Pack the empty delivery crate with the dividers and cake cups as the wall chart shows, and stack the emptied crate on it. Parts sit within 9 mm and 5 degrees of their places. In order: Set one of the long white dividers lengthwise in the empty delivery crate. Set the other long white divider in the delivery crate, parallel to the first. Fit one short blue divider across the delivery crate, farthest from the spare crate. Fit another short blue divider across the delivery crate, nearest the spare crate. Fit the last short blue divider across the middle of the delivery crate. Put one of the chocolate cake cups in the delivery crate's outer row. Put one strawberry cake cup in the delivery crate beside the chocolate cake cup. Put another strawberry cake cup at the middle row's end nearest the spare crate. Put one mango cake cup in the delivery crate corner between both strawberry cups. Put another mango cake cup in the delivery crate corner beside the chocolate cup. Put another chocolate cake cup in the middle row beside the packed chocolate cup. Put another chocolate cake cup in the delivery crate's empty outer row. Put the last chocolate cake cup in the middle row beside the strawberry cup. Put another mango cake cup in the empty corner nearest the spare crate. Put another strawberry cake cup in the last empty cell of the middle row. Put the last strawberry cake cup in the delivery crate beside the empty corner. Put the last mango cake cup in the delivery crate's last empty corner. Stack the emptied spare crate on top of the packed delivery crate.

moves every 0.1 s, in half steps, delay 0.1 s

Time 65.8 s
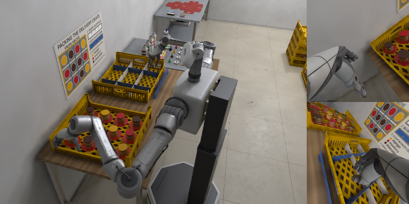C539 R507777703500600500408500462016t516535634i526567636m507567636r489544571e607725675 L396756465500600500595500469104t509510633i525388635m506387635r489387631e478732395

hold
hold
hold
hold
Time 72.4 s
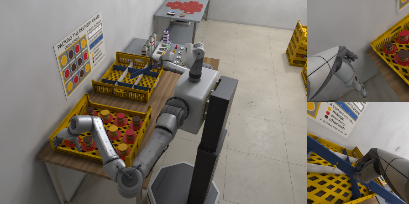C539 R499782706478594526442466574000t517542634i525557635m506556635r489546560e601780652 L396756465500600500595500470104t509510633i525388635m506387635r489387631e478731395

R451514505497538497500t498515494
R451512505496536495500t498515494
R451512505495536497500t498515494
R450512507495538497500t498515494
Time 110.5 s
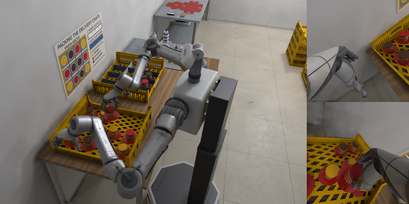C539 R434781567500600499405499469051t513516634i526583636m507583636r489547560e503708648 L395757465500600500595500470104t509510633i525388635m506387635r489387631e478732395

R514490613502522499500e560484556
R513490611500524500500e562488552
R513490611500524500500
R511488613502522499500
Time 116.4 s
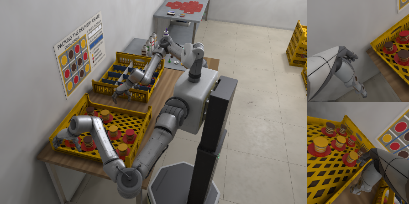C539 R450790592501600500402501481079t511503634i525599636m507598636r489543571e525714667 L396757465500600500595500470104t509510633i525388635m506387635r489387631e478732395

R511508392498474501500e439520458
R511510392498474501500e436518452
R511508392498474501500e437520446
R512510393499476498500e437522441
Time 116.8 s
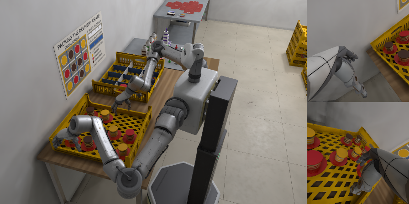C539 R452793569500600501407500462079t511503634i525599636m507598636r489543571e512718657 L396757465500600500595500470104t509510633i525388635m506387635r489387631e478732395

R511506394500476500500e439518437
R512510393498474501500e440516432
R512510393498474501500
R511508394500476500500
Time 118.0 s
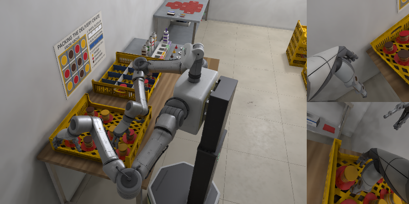C539 R457798507500600501427501431079t511503634i525599636m507598636r489543571e484727611 L395757465500600500595500470104t509510633i525388635m506387635r489387631e478732395

hold
R503498500
hold
R503500500t500502500i500499500m500498500
R501508502t501505500i500496500m500495500
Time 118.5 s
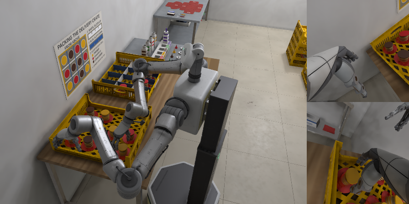C539 R457798506500600500427500431079t511503634i525599636m507598636r489543571e484727611 L395757465500600500595500469104t509510633i525388635m506387635r489387631e478732395

R503520503
R504532502t501505500i500496500m500495500
R503538500498500501500t501505500i500496500m500495500
R501534502i500496500m500495500
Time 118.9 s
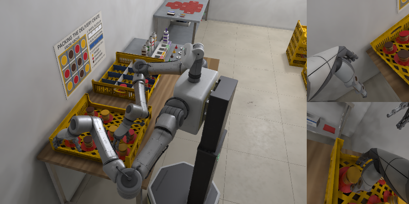C539 R457804507500600500427500431068t512509634i525594636m507593636r489543571e485733610 L396757465500600500595500470104t509510633i525388635m506387635r489387631e478732395

R503524500t501504500i500496499m500495499
R503512500t501505501i500496500m500494500
R503504500t501504500i500495500m500495500
Rt501504500i500495500m500495500
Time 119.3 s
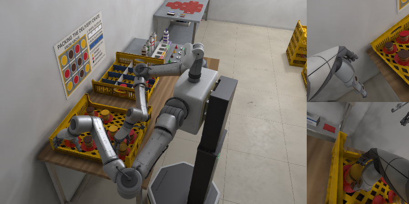C539 R457808506500600500427500431057t513514634i525589635m507586635r489543571e486736610 L395757465500600500595500470104t509510633i525388635m506387635r489387631e478732395

Rt500499500i500495500m500495500
Ri500495500m500499500
Ri500495500
Ri500495500
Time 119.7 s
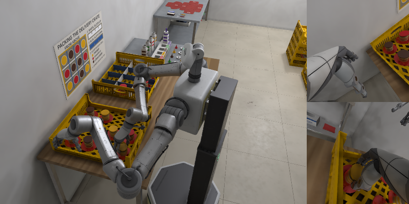C539 R457809506500600500427500431054t512513634i525583635m507583636r489543571e486736610 L395757465500600500595500470104t509510633i525388635m506387635r489387631e478732395

Rt500504500i500499500m500497500
Rt501509499i500498500m500495499r500500498
Rt501514498i500496499m500494498r500500497
R501496502t501513498r500500497
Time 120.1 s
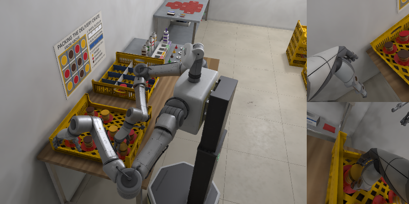C539 R457809506500600500427500431052t513514634i526582636m507582636r489543570e486736610 L395757465500600500595500470104t509510633i525388635m506387635r489387631e478732395

R501482502t501513499i499493499m500493498r500500497
R503464503t501512499r500500497e492468499
R502442511t501512499r500500497e491448511
R503424524t501513499r500500497e494434524
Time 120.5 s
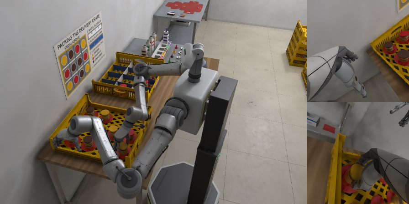C539 R457804507500600500427500431051t513515634i526582635m507582635r489543566e485731612 L395757465500600500595500470104t509510633i525388635m506387635r489387631e478732395

R502424554500502500500t501513499r500501497
R503436580500504500500t501513499r500501497
R505454600499506498500t501513499r500501497
R505472608500506497500t501513499r500501498e542464591
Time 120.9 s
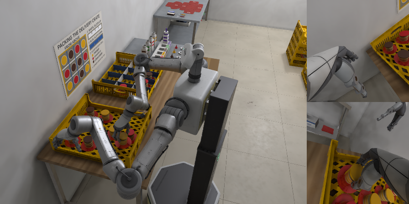C539 R457789520499600499426499433051t513515634i526582635m507582635r489544563e489719627 L395757465500600500595500469104t509510633i525388635m506387635r489387631e478732395

R504482611502508499500t501513498e550468590
R503486609502508499500t501513498r500502499e551470583
R504486611502510499500t501513498e559472582
R504486611500510500500t501513499e566468578
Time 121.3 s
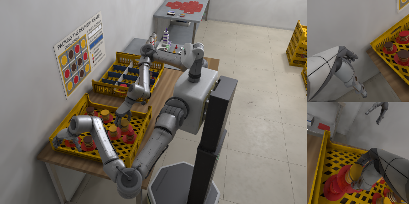C539 R457786543500600499422500437051t513515634i526582635m507582635r489546561e501713646 L396757465500600500595500470104t509510633i525388635m506387635r489387631e478732395

R507484611500510500500t501513499e570466574
R510488611502510499500t501513499
R511486610502510499500t501513499
R513486609502508499500t501513499
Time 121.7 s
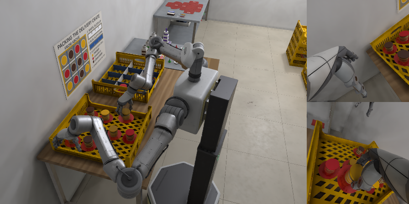C539 R459783567500600499418500443051t513515634i526582635m507582635r489547560e518707662 L396757465500600500595500469104t509510633i525388635m506387635r489387631e479731395

R516486609500508500500t501513499
R519486609500510500500t501513498e585460545
R521486609502510499500t501513498m500493499
R520484608502510499500t501513498
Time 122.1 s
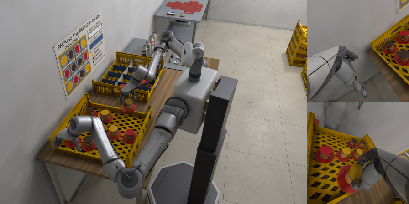C539 R462780590500600499414499449051t513515634i526582635m507582635r489547560e537699672 L396757465500600500595500469104t509510633i525388635m506387635r489387631e479731395

R522484606500510500500t501513499
R524484606500510500500t501513499
R529486608502510499500t501513499
R530486607502510499500t501513498
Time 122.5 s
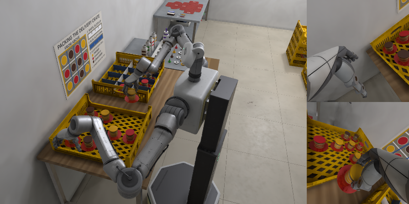C539 R466777613500600499411499455051t513515634i526582635m507581636r489547560e555692677 L396757465500600500595500469104t509510633i525388635m506387635r489387631e479731395

R532484605502510499500t501513498e569460500
R532486605502510499500t501513498e564460497
R532486605501508502500t501513499e558464494
R530490604501508502500t501513499
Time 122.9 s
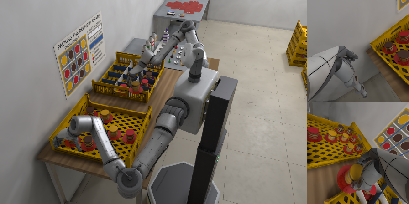C539 R473774636500600499408500462051t513515634i526582635m507581636r489547560e571684677 L396757465500600500595500469104t509510633i525388635m506387635r489387631e478732395

R531512598502508499500t501513499
R527536588502506499500t501513499
R518562559502504499500t501513499
R510574526t501513499
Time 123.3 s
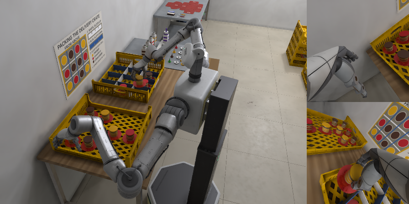C539 R478777654500600499406499466051t513515634i525581635m507581636r489547560e577683676 L396756465500600500595500470104t509510633i525388635m506387635r489387631e478732395

R505564506t501513498
R503542500t501513498
R503520497t501513498
Rt501513499
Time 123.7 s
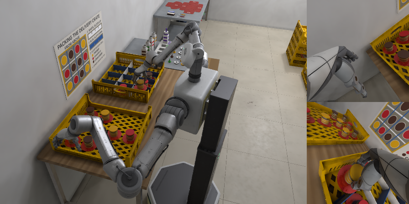C539 R479791658500600500406500467051t513515634i525581635m507581636r489547560e574691679 L395757465500600500595500470104t509510633i525388635m506387635r489387631e478732395

Rt501513499
Rt501513499
Rt501513499
Rt501513499
R502504499t501513499
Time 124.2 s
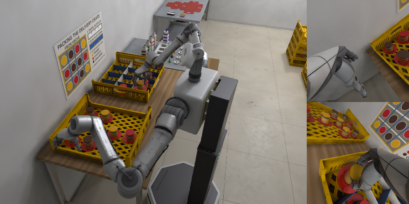C539 R479792658500600500406500467051t513515634i525581635m507581636r489547560e574692679 L396757465500600500595500470104t509510633i525388635m506387635r489387631e478732395

R497514497t501513499
R497528497t501513498
R499544498t501513498
R502554499t501513498
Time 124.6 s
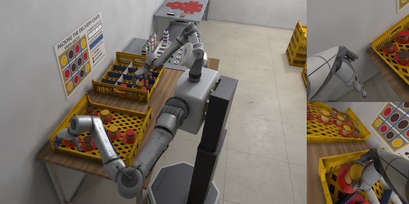C539 R478796658500600500406500467051t513515634i525581635m507581636r489547560e573694679 L396757465500600500595500470104t509510633i525388635m506387635r489387631e478732395

R503552500t501513499
R504542499t501513499
R503530500t501513499
R502516499t501513499
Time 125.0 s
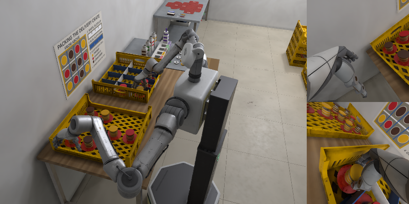C539 R478808658500600500406500467051t513515634i525581635m507581636r489547560e571705680 L396756465500600500595500470104t509510633i525388635m506387635r489387631e478732395

Rt501513499
R502500499t501513499
Rt501513499
Rt501513499
Rt501513498
